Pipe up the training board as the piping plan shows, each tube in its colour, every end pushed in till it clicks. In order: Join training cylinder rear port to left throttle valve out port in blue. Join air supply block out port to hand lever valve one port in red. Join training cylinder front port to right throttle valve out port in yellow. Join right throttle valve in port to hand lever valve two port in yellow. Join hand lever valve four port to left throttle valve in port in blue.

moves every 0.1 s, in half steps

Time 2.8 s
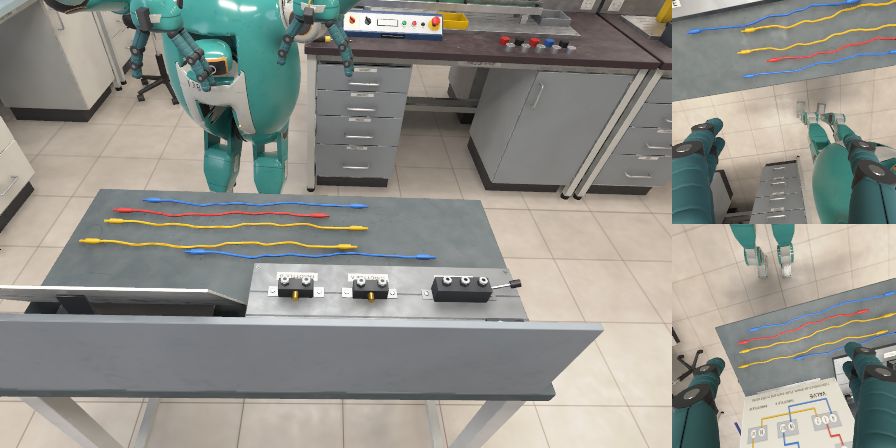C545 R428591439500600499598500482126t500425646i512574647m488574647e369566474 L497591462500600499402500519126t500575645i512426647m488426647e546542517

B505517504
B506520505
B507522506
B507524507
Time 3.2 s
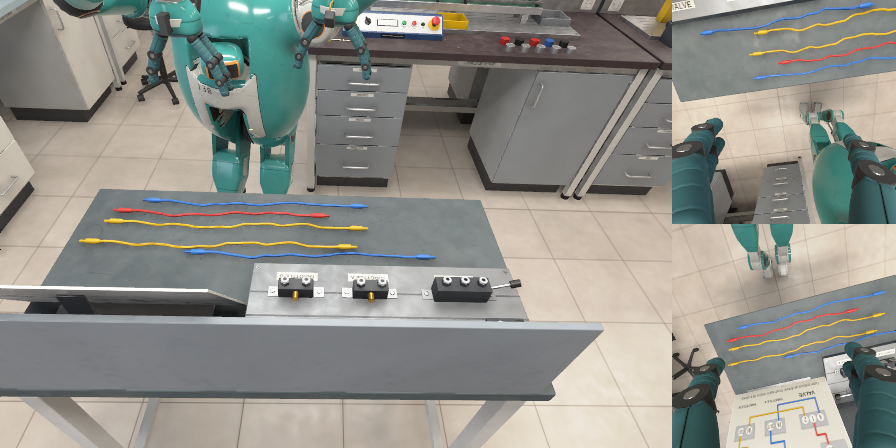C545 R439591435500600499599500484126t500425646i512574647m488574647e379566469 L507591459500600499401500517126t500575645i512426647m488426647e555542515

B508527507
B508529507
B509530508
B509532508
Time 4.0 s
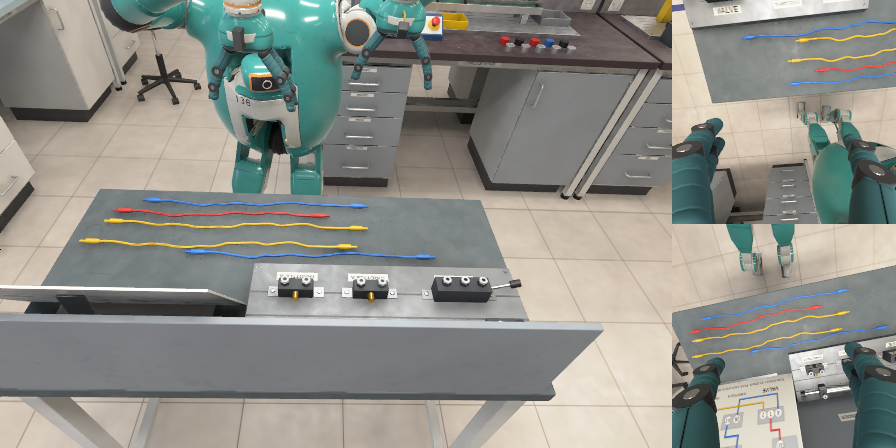C545 R472591422500600499599500489126t500425646i512574647m488574647e409566454 L539591450500600499401500512126t500575645i512426647m488426647e583542508

B511538510
B511538510
B511539510
B511539510
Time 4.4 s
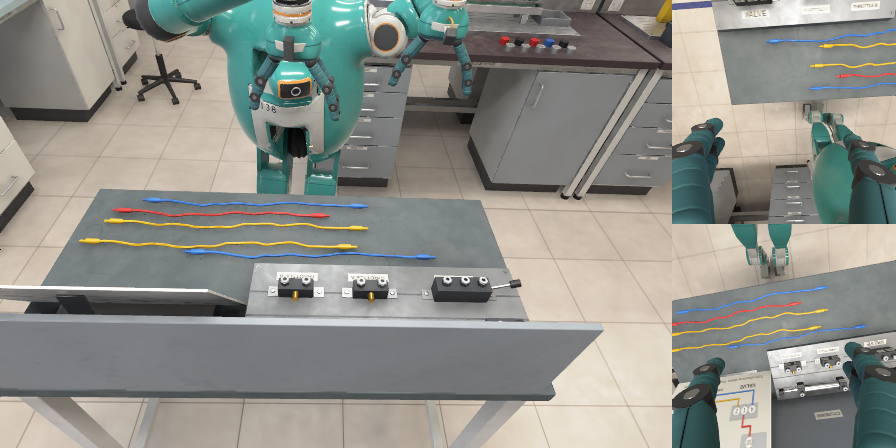C545 R492591416500600499600500492126t500425646i512574647m488574647e428566445 L558591445500600499400500509126t500575645i512426647m488426647e600542505

B511538510
B511538510
B511538510
B511537509
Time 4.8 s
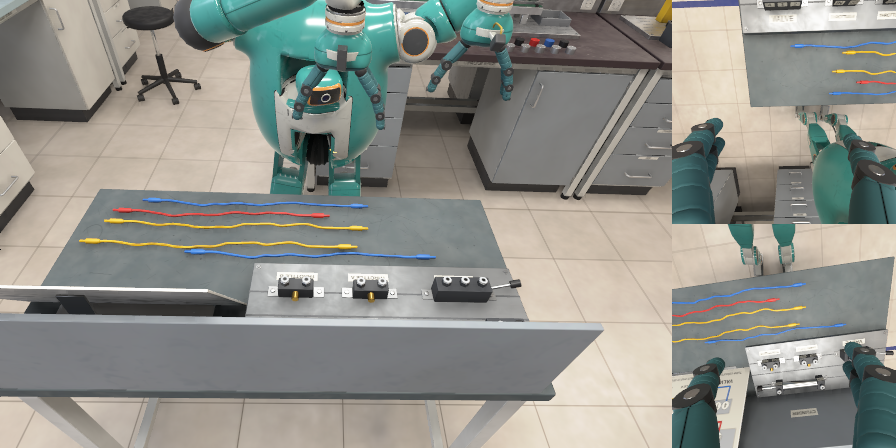C545 R512591410500600499600500495126t500425646i512574647m488574647e447566437 L577591441500600499400500506126t500575645i512426647m488426647e617542502

B511535509
B510534509
B509532508
B509531508
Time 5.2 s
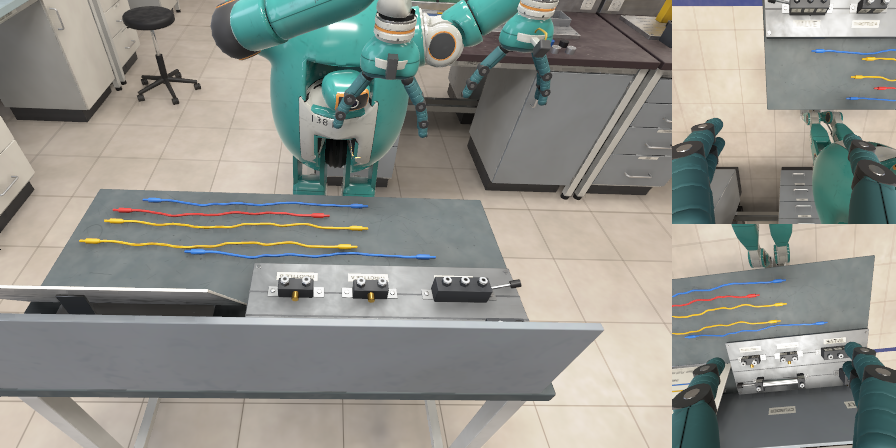C545 R529591405500600499600500498126t500425646i512574647m488574647e465566431 L593591438500600499400500503126t500575645i512426647m488426647e633542500

B509530508
B508528507
B507525506
B507522506
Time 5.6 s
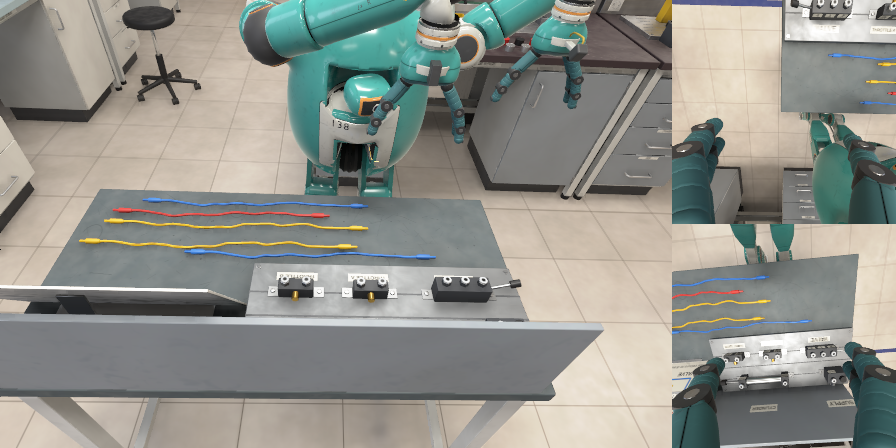C545 R544591401500600499600500500126t500425646i512574647m488574647e479566426 L607591436500600499400500501126t500575645i512426647m488426647e645542499

B506520505
B505517504
B504515504
B504512504
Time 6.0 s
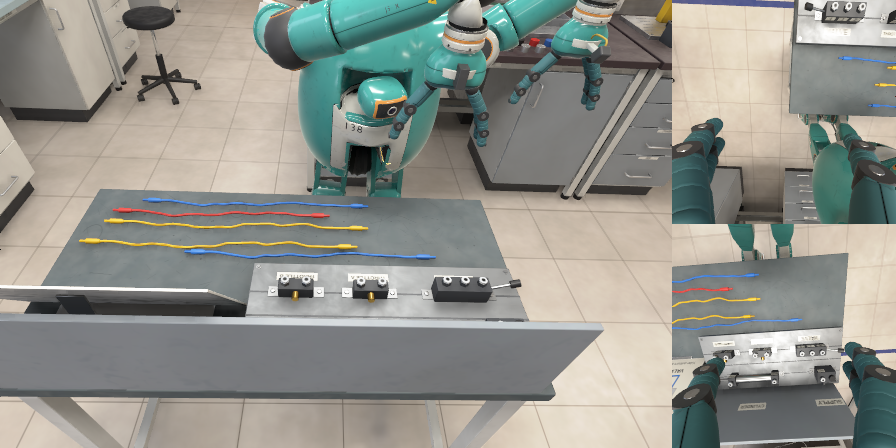C545 R552591400500600499600500501126t500425646i512574647m488574647e488566423 L615591435500600499400500499126t500575645i512426647m488426647e653542498

B503509502
B502506501
hold
hold
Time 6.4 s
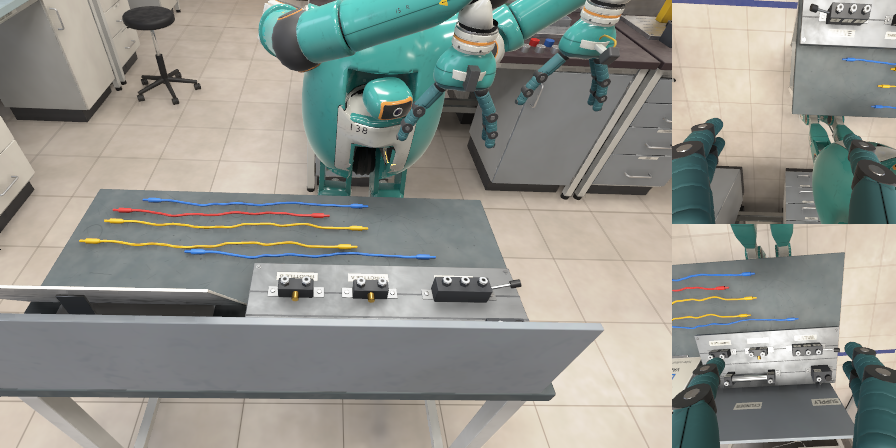C545 R555591399500600499600500501126t500425646i512574647m488574647e491566422 L618591435500600499400500499126t500575645i512426647m488426647e656542498

hold
hold
hold
hold
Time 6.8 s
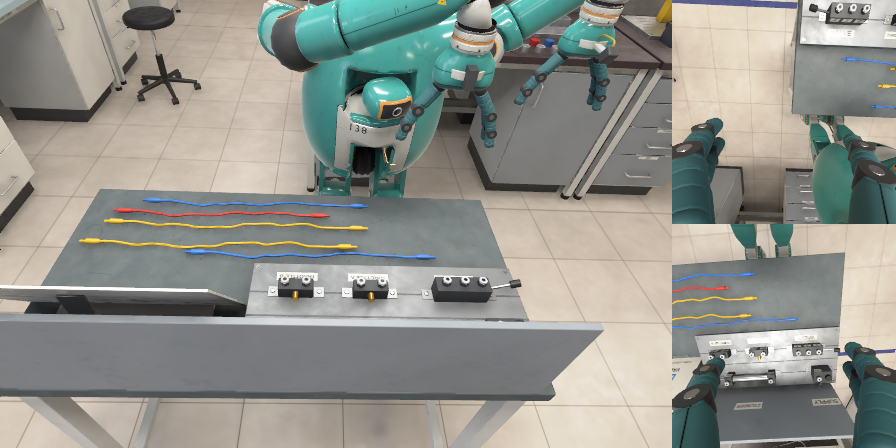C545 R555591399500600499600500501126t500425646i512574647m488574647e491566422 L617591435500600499400500499126t500575645i512426647m488426647e656542498

E491503
E467512
E435524
E408534
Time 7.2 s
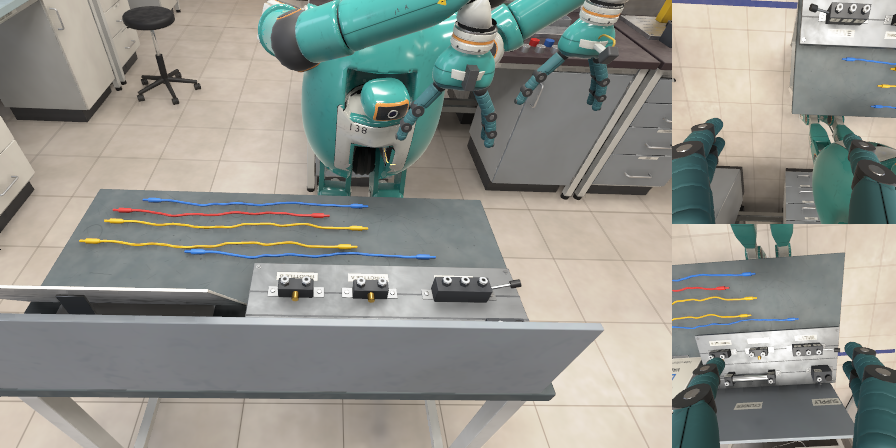C545 R555591399500600499600500501126t500425646i512574647m488574647e491566422 L617591435500600499400500499126t500575645i512426647m488426647e656542498

E398538
E409534
E439523
hold
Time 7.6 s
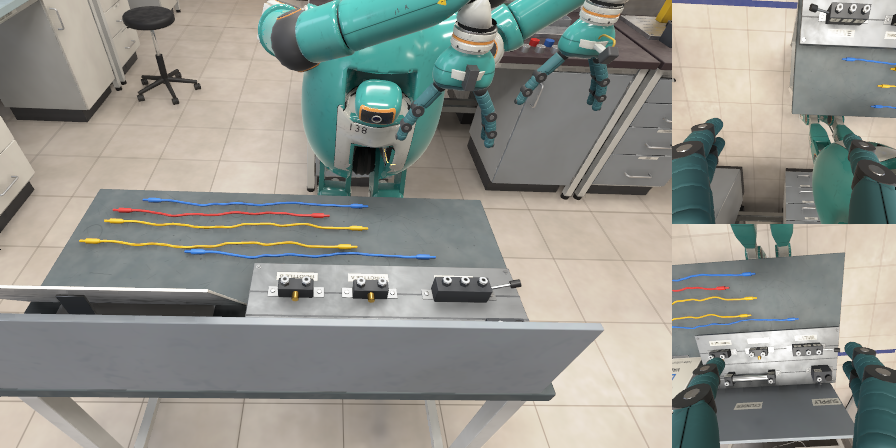C545 R554591399500600499600500501126t500425646i512574647m488574647e491566422 L617591435500600499400500499126t500575645i512426647m488426647e656542498

hold
hold
hold
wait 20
R490502499t500502500i500498500m500498500 Lt500497500i500503500m500503500
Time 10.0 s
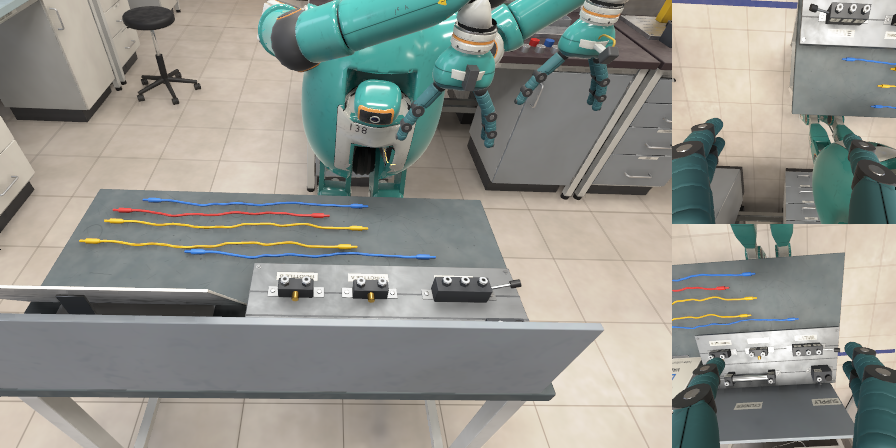C545 R555591399500600499600500501126t500425646i512574647m488574647e491566422 L617591435500600499400500499126t500575645i512426647m488426647e656542498

R475504497500502500500t500511500i500489500m500489500e469496496 Lt500489500i500511500m500511500
R453510495500504500500t500512500i500488500m500488500e443488496 Lt500488500i500512500m500512500
R435514495500506500500t500511500i500489500m500489500e423484497 Lt500489500i500511500m500511500
R418522494500508500500t500508499i500490499m500490499e406480503 Lt500492500i500511500m500511500
